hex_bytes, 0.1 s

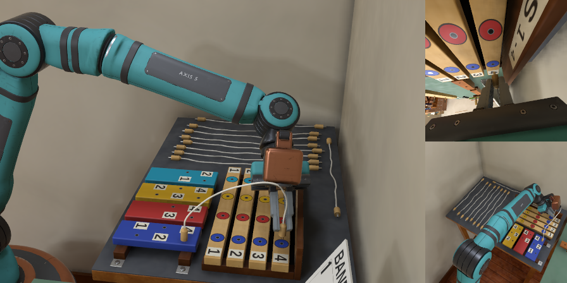R 132 561 802, 1 69 -72, 100 0 1, 13. Base. Camera 642, 0 43 90, 100 0 0

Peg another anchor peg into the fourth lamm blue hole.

800800800800800800FFF800800800
